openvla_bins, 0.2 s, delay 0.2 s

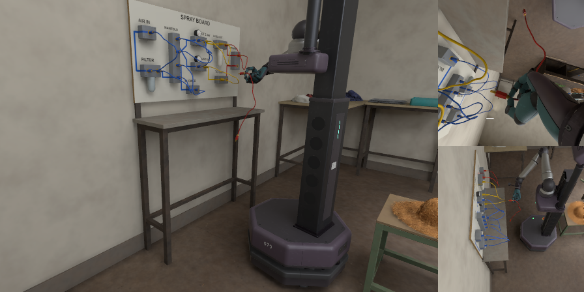R 144 -410 1467, -86 -17 -48, -15 99 -9, 0, tips 17 36 107, 19 52 108, 6 43 68, -10 41 61, -21 40 55. Base. Camera 996, 2 -97 -25

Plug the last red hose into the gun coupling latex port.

144 131 163 128 128 128 0 128 128 128 128 128 128 128 128 128 128 128 128 128 128 128 128 128 128
